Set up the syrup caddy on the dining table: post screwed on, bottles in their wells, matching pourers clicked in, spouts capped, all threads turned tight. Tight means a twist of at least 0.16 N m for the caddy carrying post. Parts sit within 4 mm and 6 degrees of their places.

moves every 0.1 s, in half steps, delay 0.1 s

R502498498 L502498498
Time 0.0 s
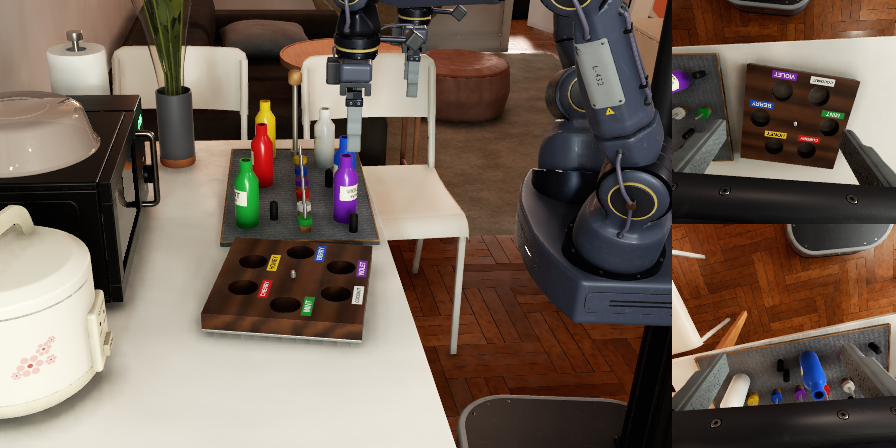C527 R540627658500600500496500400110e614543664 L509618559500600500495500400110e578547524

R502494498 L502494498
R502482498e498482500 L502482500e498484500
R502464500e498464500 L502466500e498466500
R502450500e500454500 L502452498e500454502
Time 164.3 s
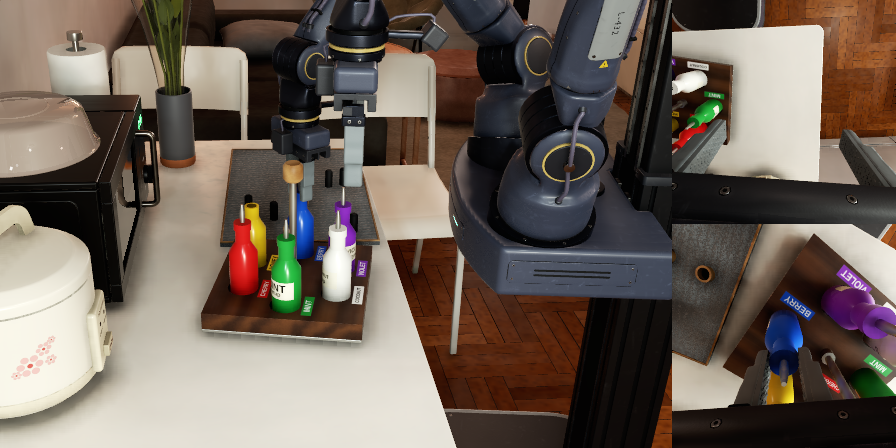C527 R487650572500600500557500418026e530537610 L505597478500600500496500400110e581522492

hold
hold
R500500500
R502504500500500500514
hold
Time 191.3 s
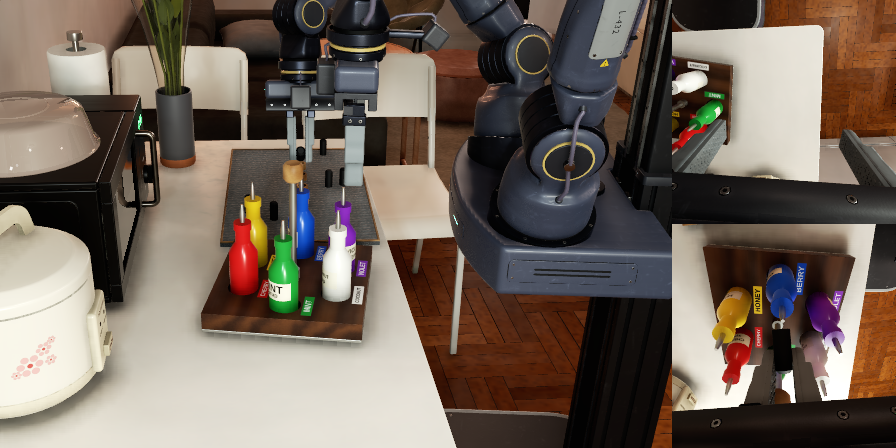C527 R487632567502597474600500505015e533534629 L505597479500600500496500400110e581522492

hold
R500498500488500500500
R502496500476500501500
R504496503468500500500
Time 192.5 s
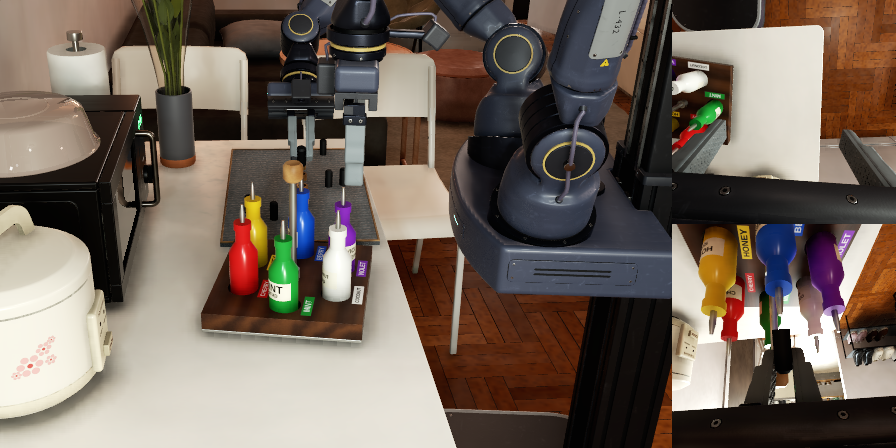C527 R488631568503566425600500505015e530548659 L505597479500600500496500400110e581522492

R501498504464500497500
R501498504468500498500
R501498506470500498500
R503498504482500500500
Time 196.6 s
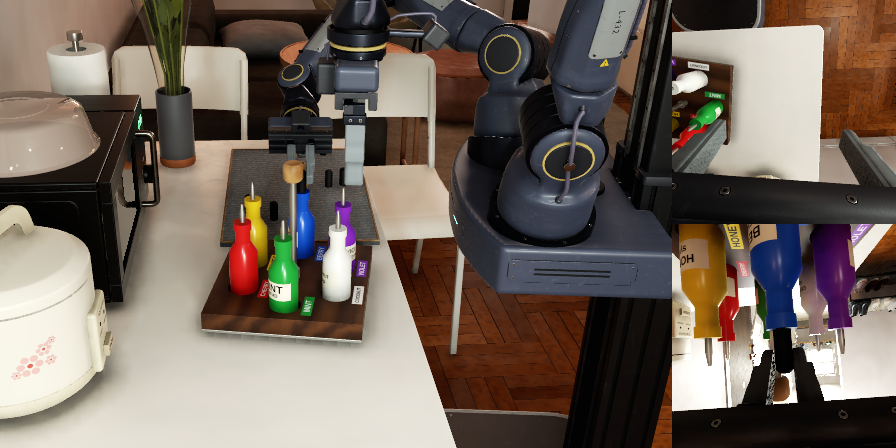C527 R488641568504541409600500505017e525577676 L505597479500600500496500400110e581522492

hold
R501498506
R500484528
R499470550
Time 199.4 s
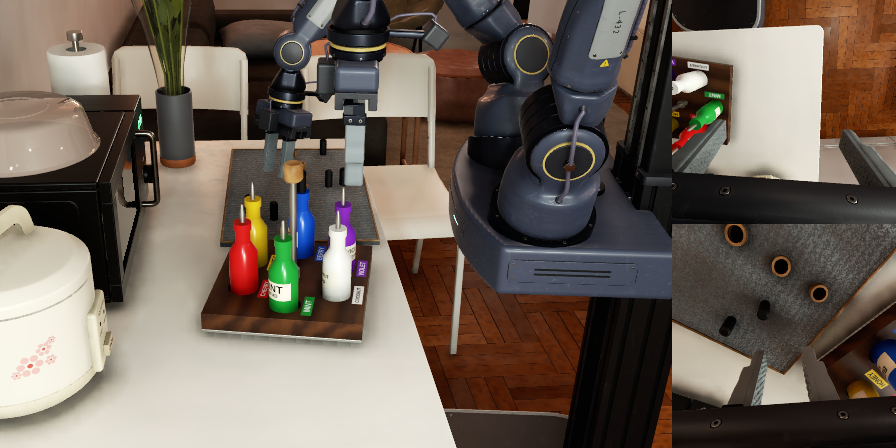C527 R474658614488599489565500424034e529537629 L505597479500600500496500400110e581522492

R497526526515520482500
R497532526510516487500e468532469
R497540524505510493500
R498540516
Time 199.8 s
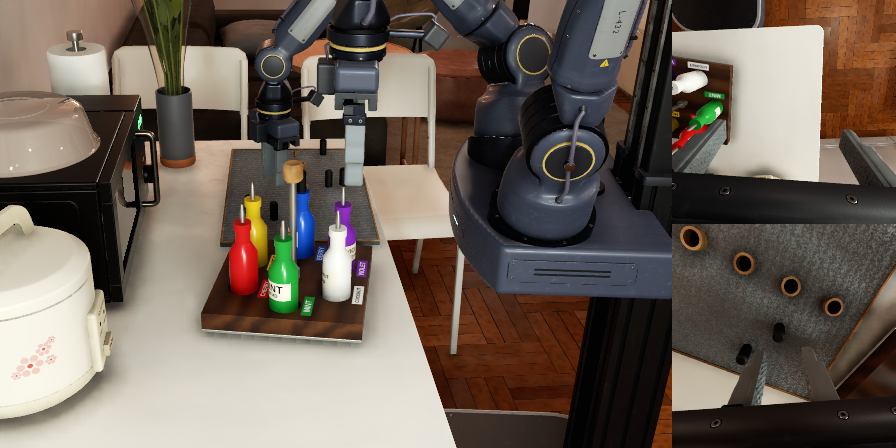C527 R473664619500600499554500416034e523543621 L505597479500600500496500400110e581522492

R499526508
hold
hold
hold
R502518500
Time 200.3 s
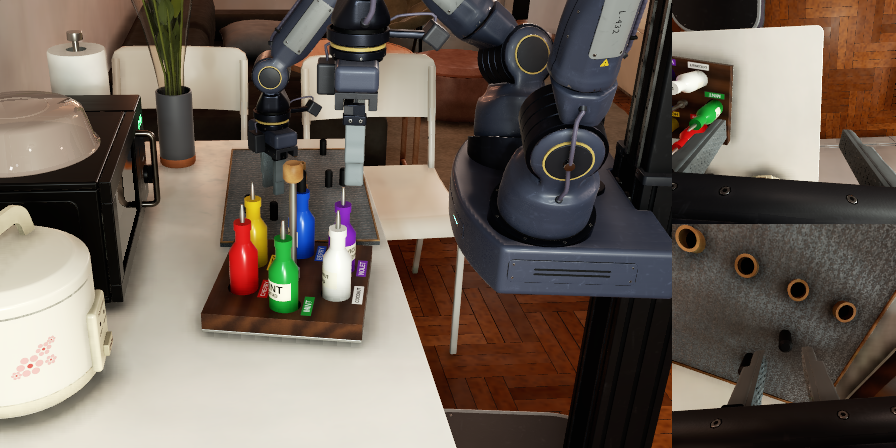C527 R472668620500600500554500416034e519547620 L506597479500600500496500400110e581522492

R502536498
R502544498
R500540498
R502530498
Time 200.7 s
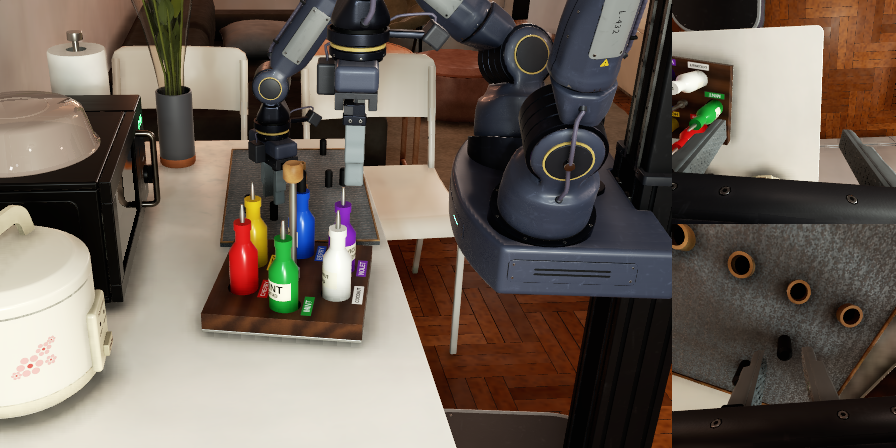C527 R472674620500600500554500416034e516551620 L505597479500600500496500400110e581522492

R502518500500500500476
R502508500
R502504500
hold
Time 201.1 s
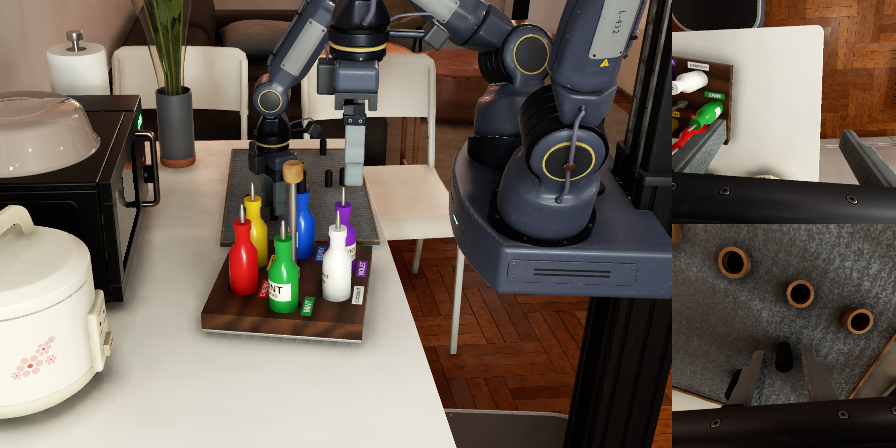C527 R472679620500600500554500416034e514554620 L505597479500600500496500400110e581522492

hold
hold
hold
hold
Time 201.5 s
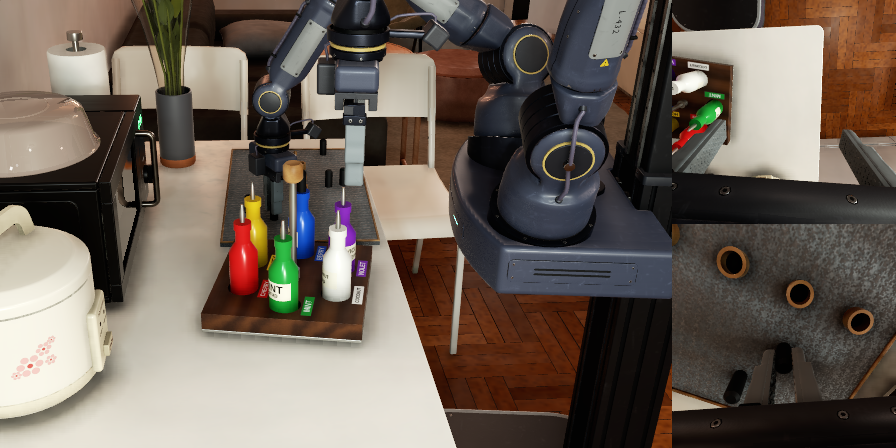C527 R472680620500600500554500416015e514554620 L505597479500600500496500400110e581522492

hold
R502480500
R501458494
R499436474
R496426453
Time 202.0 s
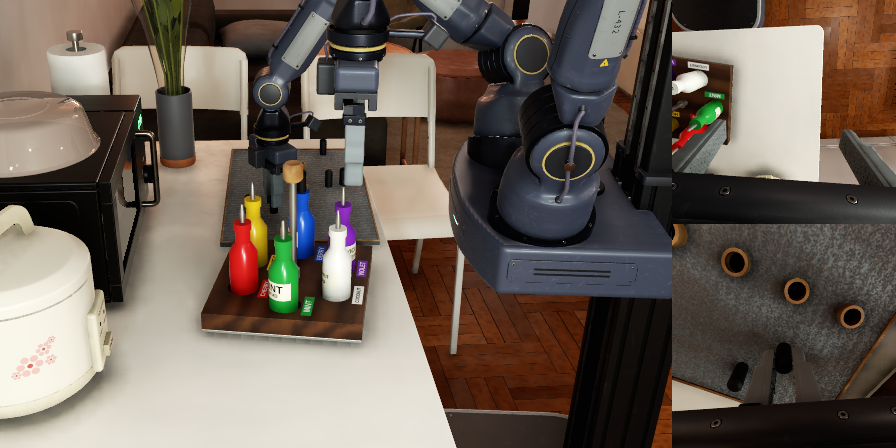C527 R472676619500600500554500416015e516551620 L505597479500600500496500400110e581522492

R495420435
R496422427500502500500
R498424423
R500428421500502500500
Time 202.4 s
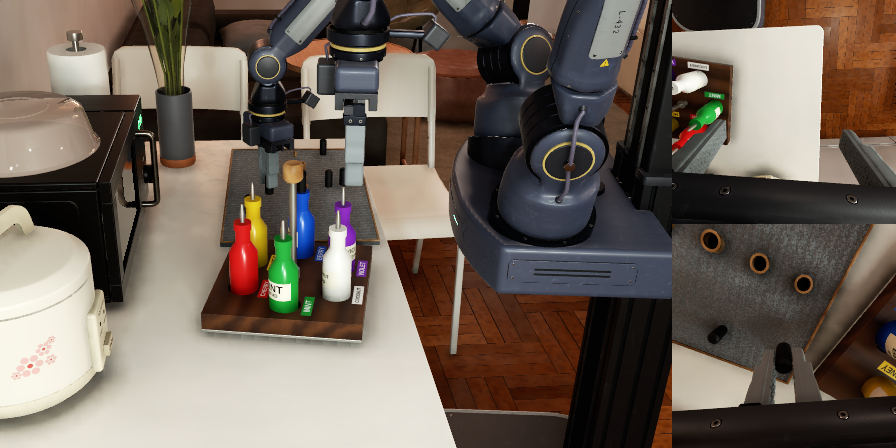C527 R471658605500600500553500415015e523543613 L505597479500600500496500400110e581522492

R501430419500502500500
R503430418500502500500
R505432416e532486458
R505434414500502500500
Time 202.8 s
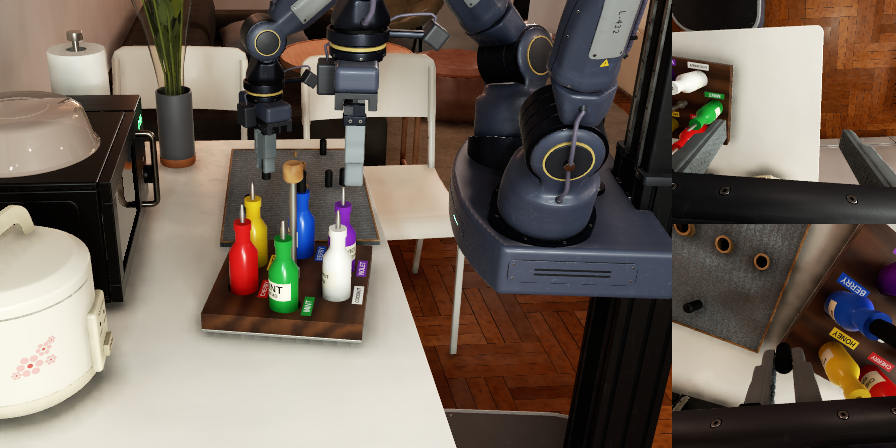C527 R471643587500600500552500414015e531537605 L505597479500600500496500400110e581522492

R504438412
R500440409
R500448409498502500500
R503452406
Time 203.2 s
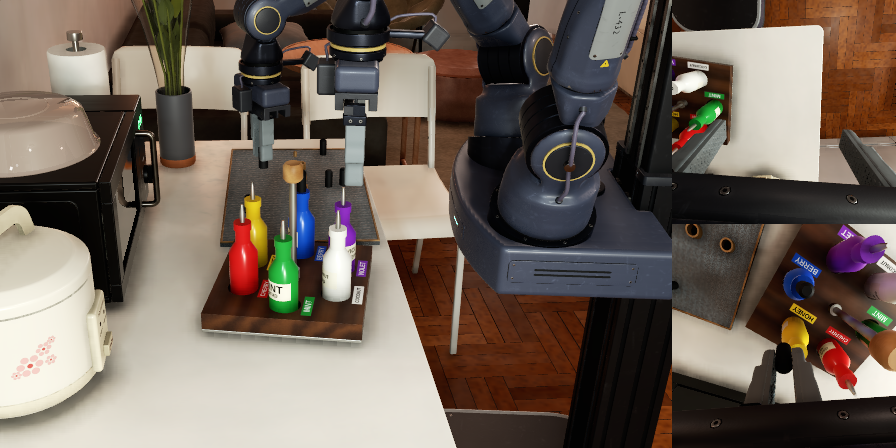C527 R471630568500600500551500414015e536536597 L505597479500600500496500400110e581522492

R509464402500502500500
R518472397
R528486399
R537496404498502502500
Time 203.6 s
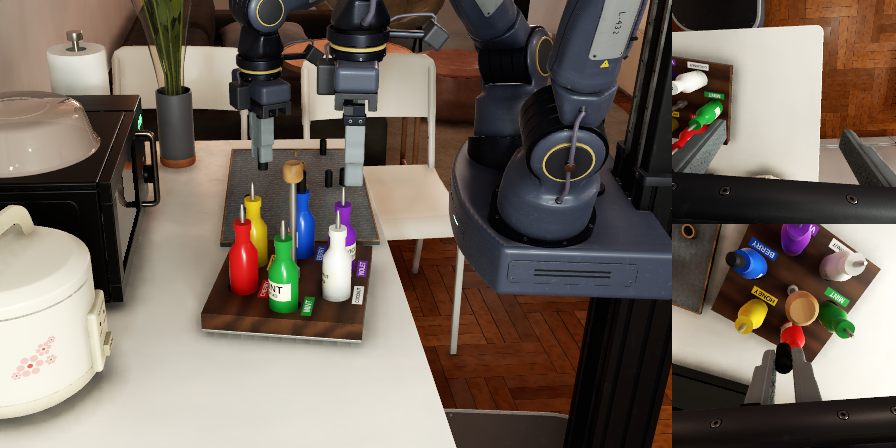C527 R473623547500600500550500413015e537540587 L505597478500600500496500400110e581522492

R540516415
R538530430e513526451
R524538457
R513534482500500500500
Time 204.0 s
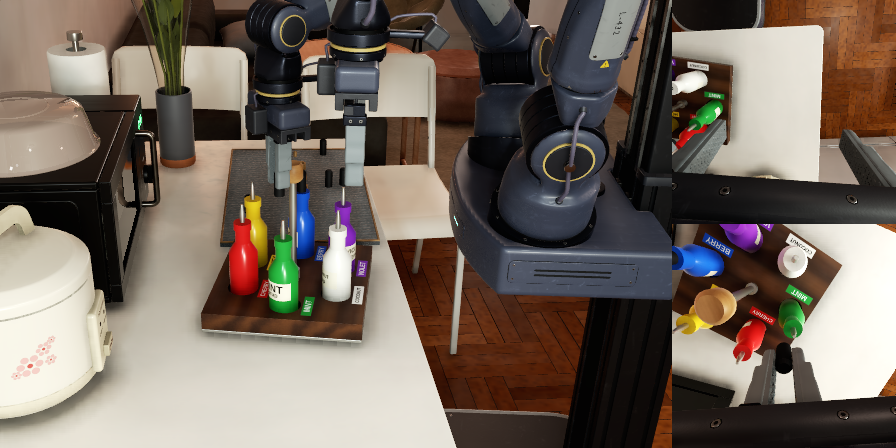C527 R481627530500600500549500413015e540544577 L505597478500600500496500400110e581522492

R504520499
hold
R502500502
hold
R502500502
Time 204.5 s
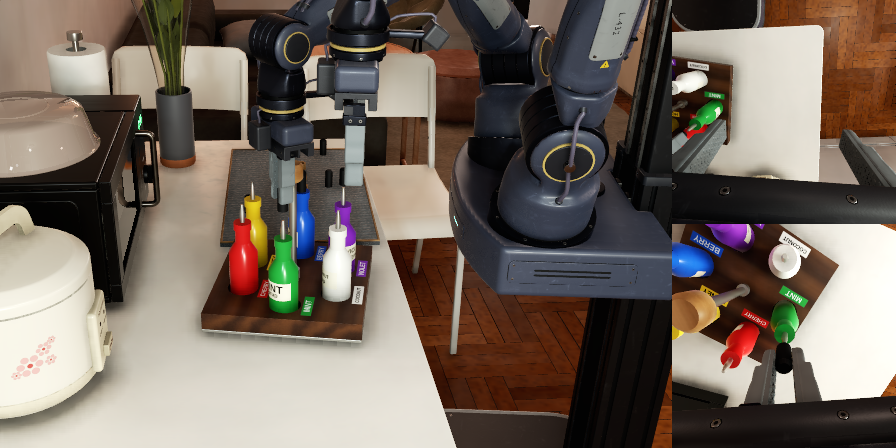C527 R482631528500600500549500413015e540547574 L505597479500600500496500400110e581522492

R502506500
R504516501
R504524501
R502528502
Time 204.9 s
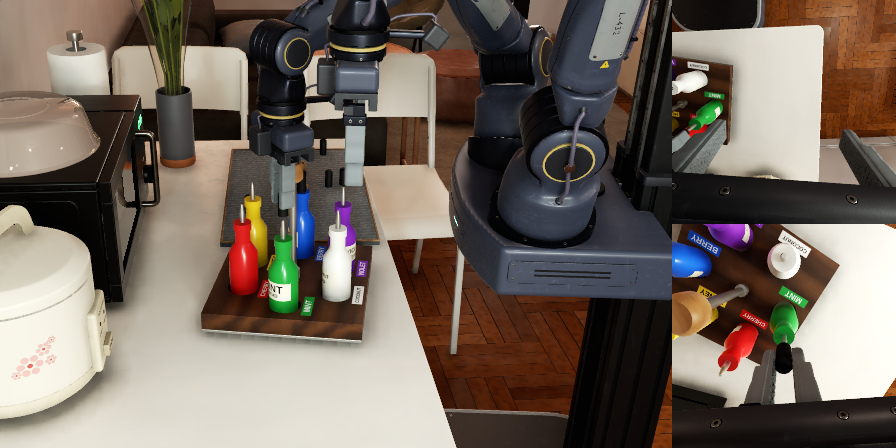C527 R482634528500600500549500413015e540547574 L505597478500600500496500400110e581522492

R502528502
R502528502
R502528502
R502528502
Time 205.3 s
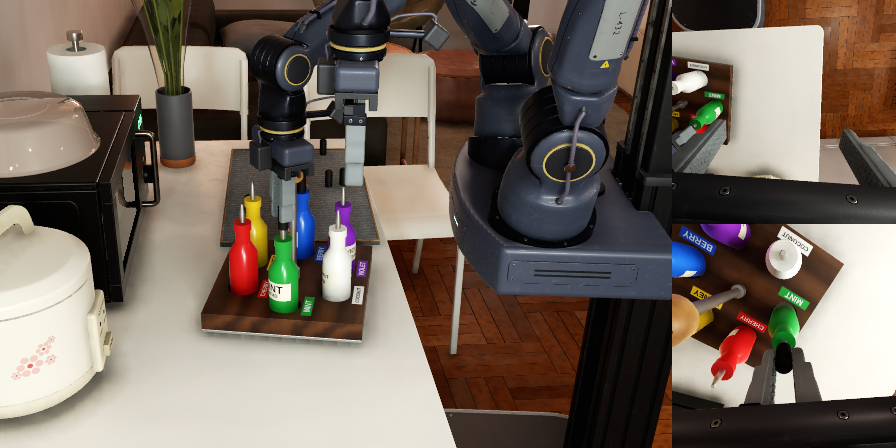C527 R482639528500600500549500413015e539549573 L506597479500600500496500400110e581522492

R502522502
R502516502
R504516503
R504516503
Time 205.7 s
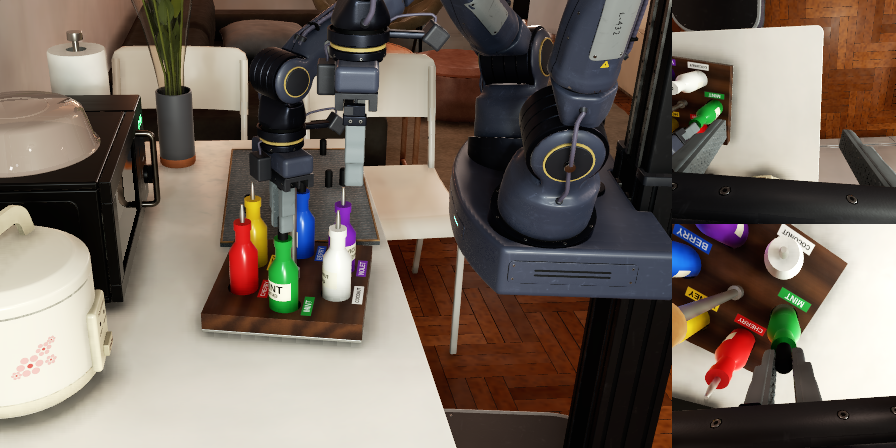C527 R482643528500600500549500413015e538551572 L506597479500600500496500400110e581522492

hold
hold
R504504503
R504492503
R504490503
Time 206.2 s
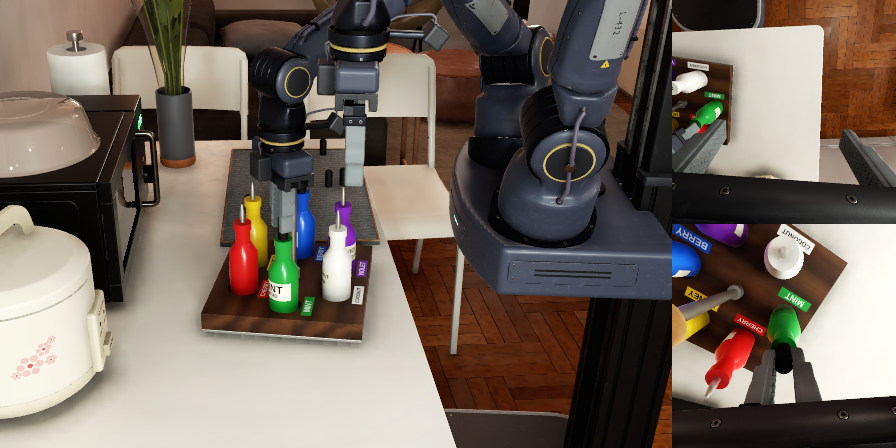C527 R482643528500600500549500413015e538551572 L505597478500600500496500400110e581522492

hold
hold
hold
R502500500
R502502500500500500513
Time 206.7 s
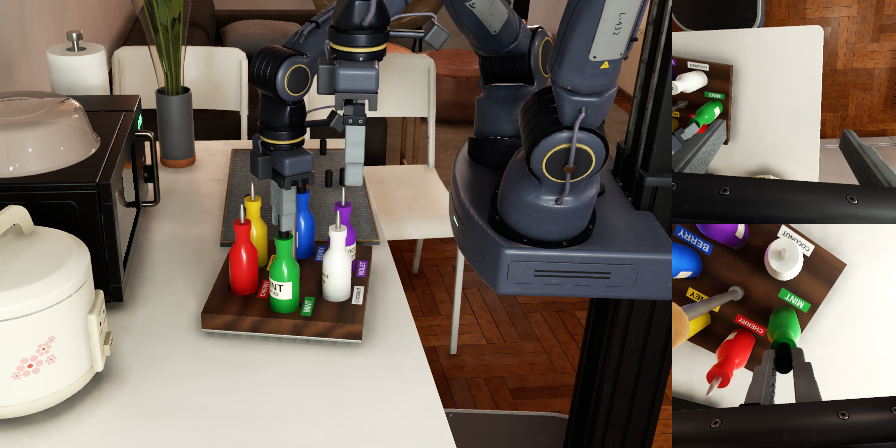C527 R482642528500600500549500413015e538550572 L505597478500600500496500400110e581522492

R502502502
hold
hold
R502496502
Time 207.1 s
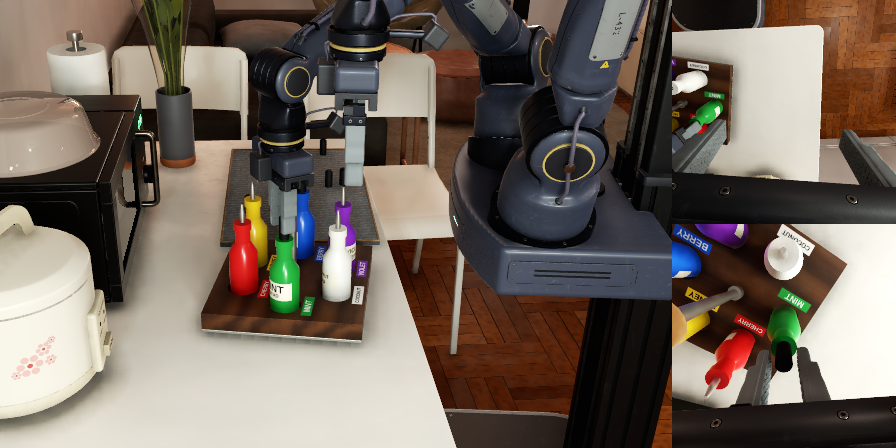C527 R482643528500600500549500413028e538551572 L505597479500600500496500400110e581522492

R502480502
R499460504
R492444517
R481440538500502500506
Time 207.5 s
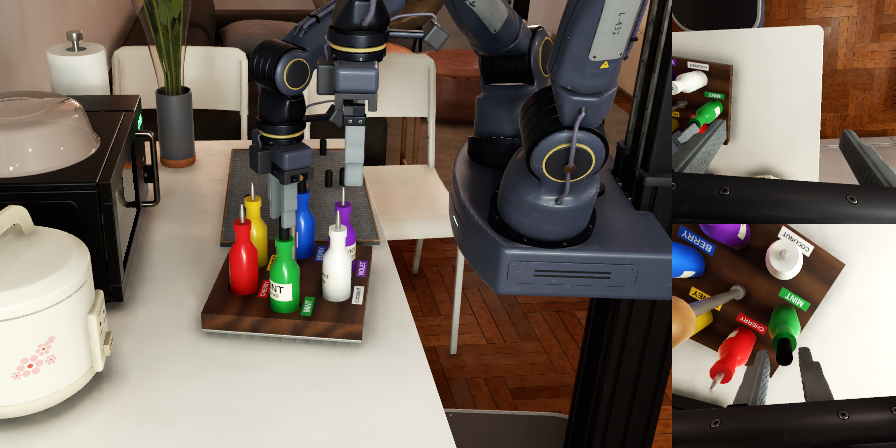C527 R482640528500600500549500413028e538549573 L505597478500600500496500400110e581522492

R469450566500504500500
R460464589500506500500
R460484604500506500500
R464500606500506500500e486480547
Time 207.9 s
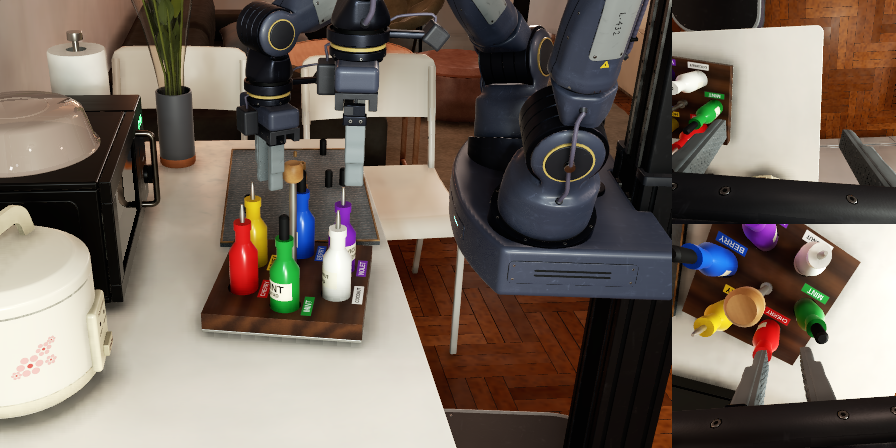C527 R475629541500600500547500412034e537543581 L505597479500600500496500400110e581522492

R472514607500508500500e486484545
R475524608500508500500e484488544
R482532607500506500500e482494544
R483534609500506500500
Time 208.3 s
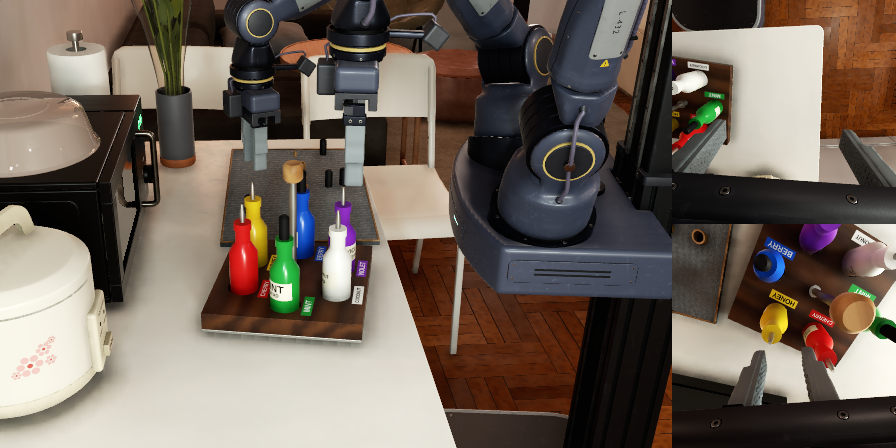C527 R468631563500600500542500409034e534540591 L505597479500600500496500400110e581522492

R485538609500506500500
R486538605500506502500
R486540607500508500500
R486540605500508500500
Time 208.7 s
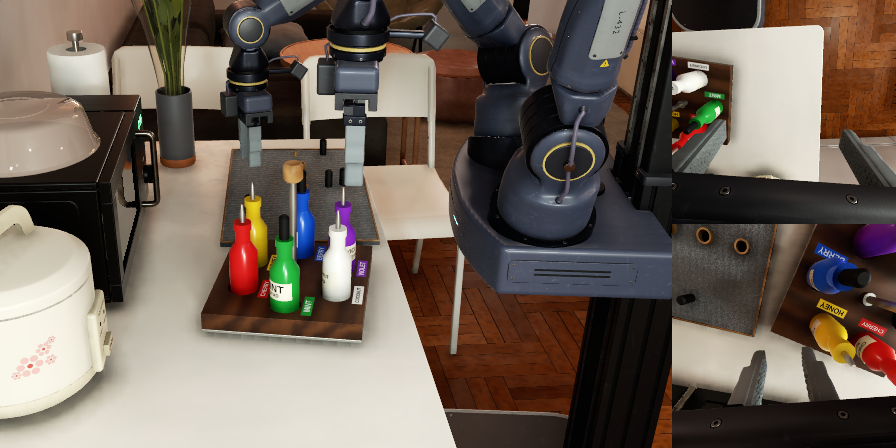C527 R465639585500600500538500408034e530539601 L505597479500600500496500400110e581522492

R488544601500506500500
R489548599502506500500
R489556599502506500500
R490562593500506502500
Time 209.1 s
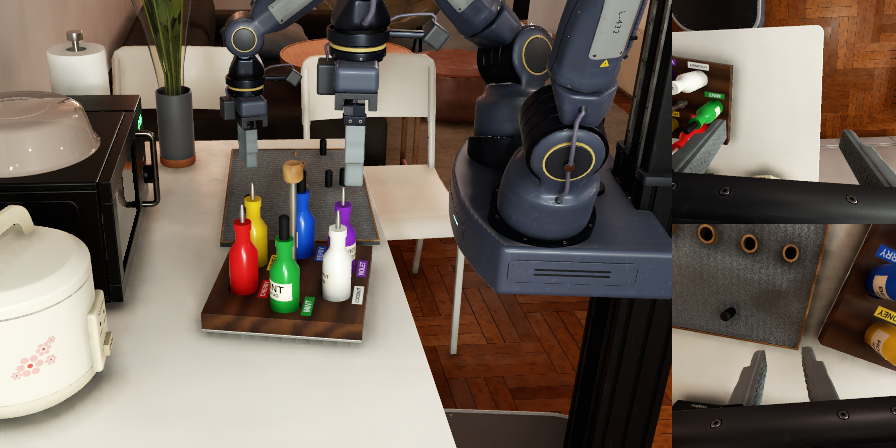C527 R462649606500600500533500406034e524543611 L505597479500600500496500400110e581522492

R491566584500506502500e465538536
R495566570500504500500e466542528
R498556548
R499540524
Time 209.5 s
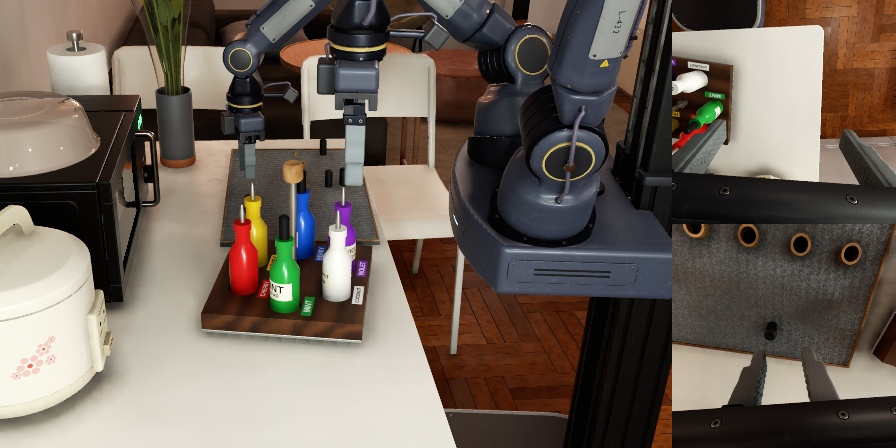C527 R460663624500600500530500405034e516550619 L505597479500600500496500400110e581522492

R499522510
hold
R502498500
hold
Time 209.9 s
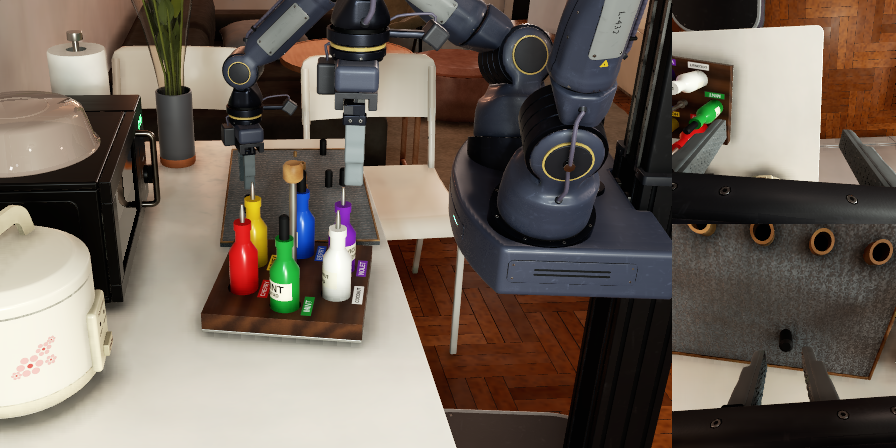C527 R459669627500600500530500404034e514554621 L505597479500600500496500400110e581522492

hold
hold
R502516498
R502536498
R502544498
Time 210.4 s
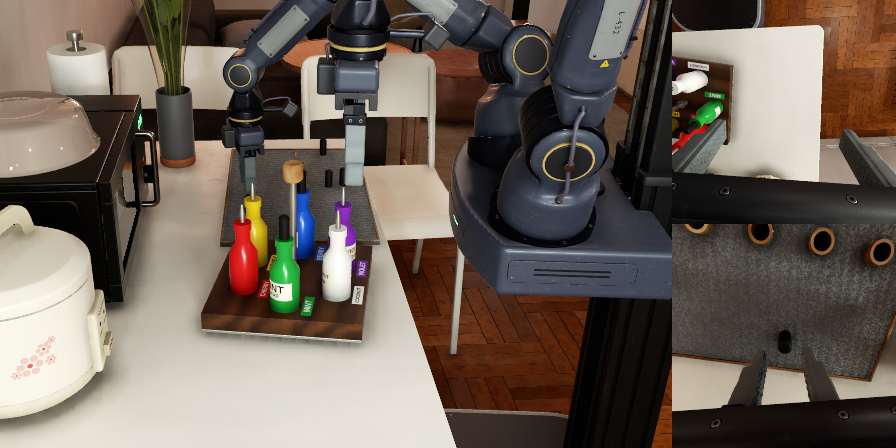C527 R459670627500600500530500404034e513555621 L506597479500600500496500400110e581522492

R502542498
R502528500
R502518502500500502476
R502508502
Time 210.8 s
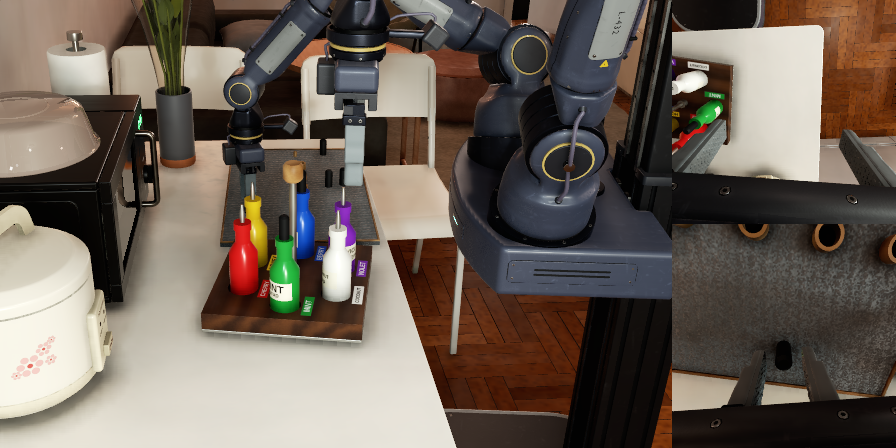C527 R459678627500600500530500404034e510560621 L505597479500600500496500400110e581522492

R502504500
hold
R502500500
hold
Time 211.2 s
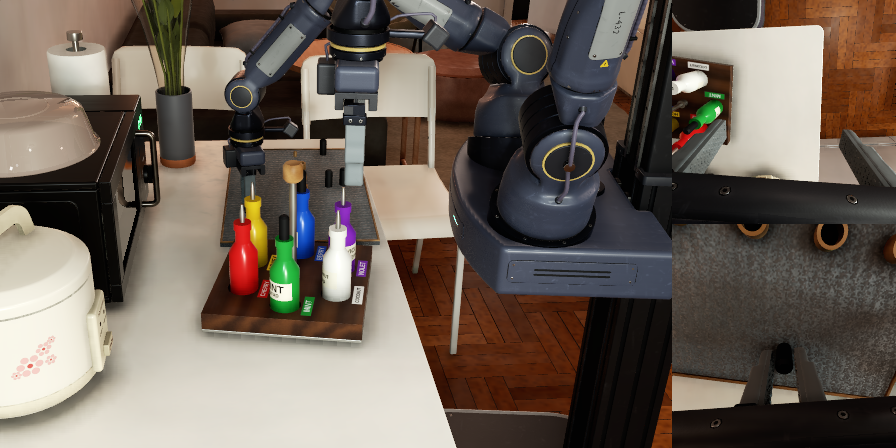C527 R459680627500600500530500404015e510561621 L505597479500600500496500400110e581522492

hold
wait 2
R502478498
R507456493
R515434476
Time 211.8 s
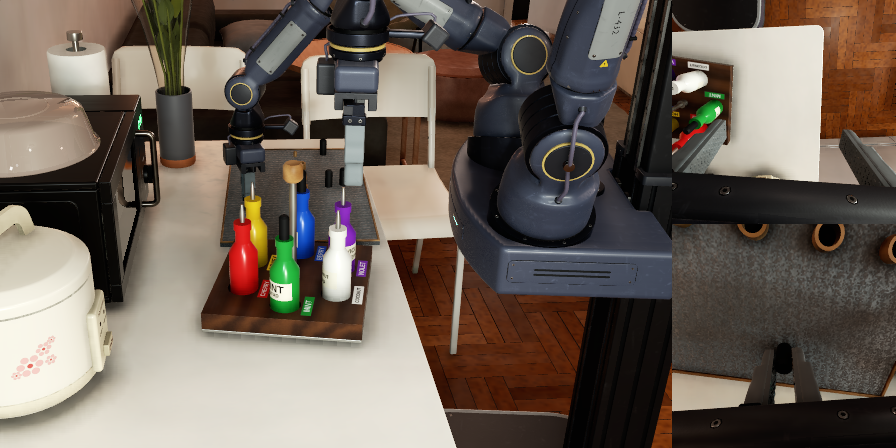C527 R459678627500600500530500404015e510560621 L505597479500600500496500400110e581522492

R524420457500498500500
R532416444
R537418434500496498500
R542420429
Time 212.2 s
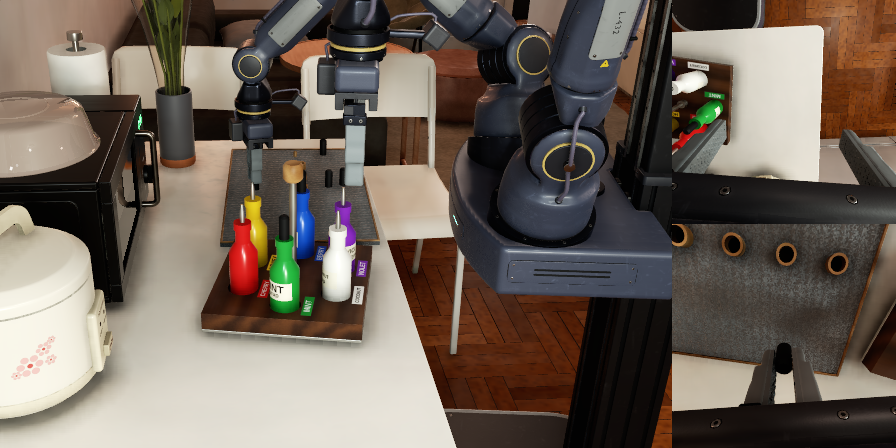C527 R464663619499600500530500405015e519548617 L506597479500600500496500400110e581522492

R542426429500496498500
R542428427500496500500e555456463
R543430423
R545434421500498500500
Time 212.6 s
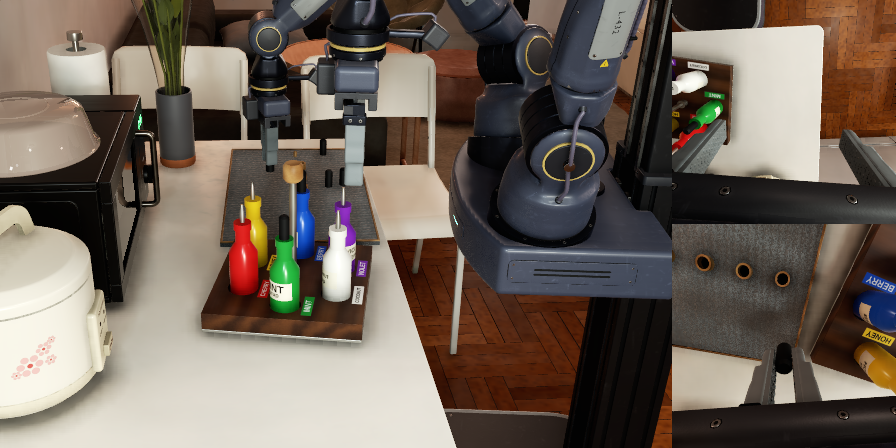C527 R473645601500600500533500406015e531536610 L505597479500600500496500400110e581522492

R545438421500496500500
R547438420500496500500
R552442416498496498500
R552452412498496498500
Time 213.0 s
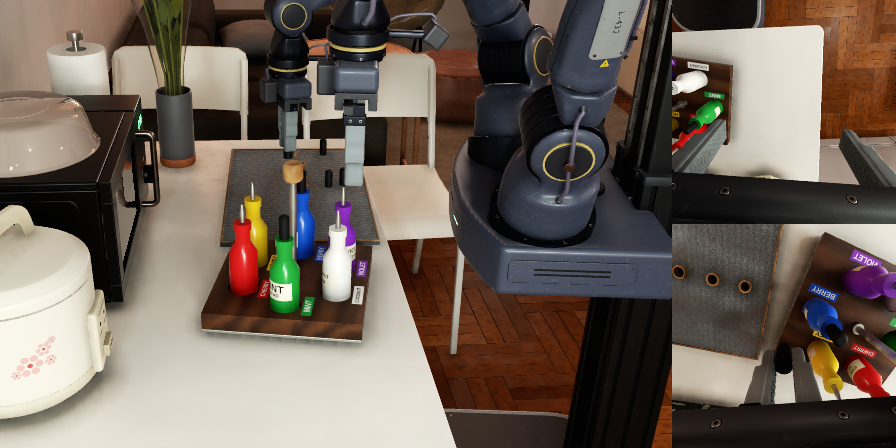C527 R483632584499600500535500407015e543529604 L505597479500600500496500400110e581522492

R550462410500496500500
R549470402500496500500
R546478399500496500500
R542488399e523510449
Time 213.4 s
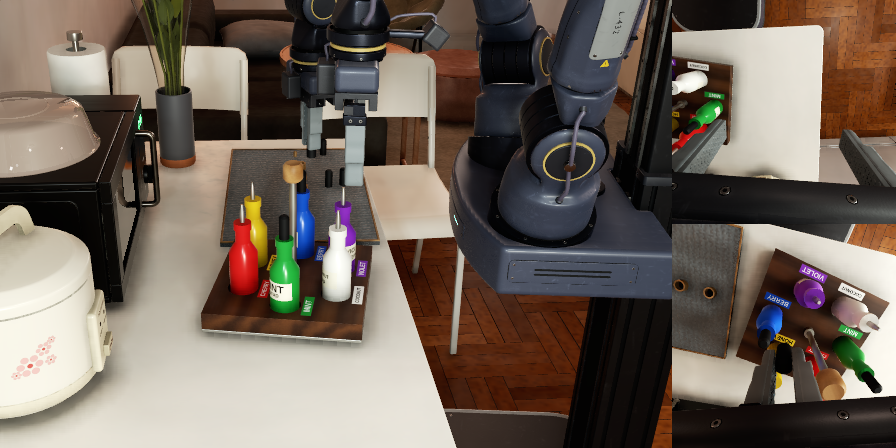C527 R493624564500600500538500408015e551527598 L506597479500600500496500400110e581522492

R540498400500498500500e520514444
R537512406498496500500e511520445
R533526416
R521536446
